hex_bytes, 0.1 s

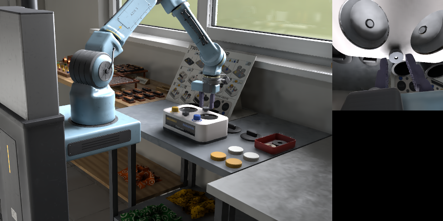R 180 450 1551, 0 100 1, -85 0 53, 32. Base. Camera 556, 1 29 96, 100 -2 0

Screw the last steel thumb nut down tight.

7FC8047008008008002C2800800800
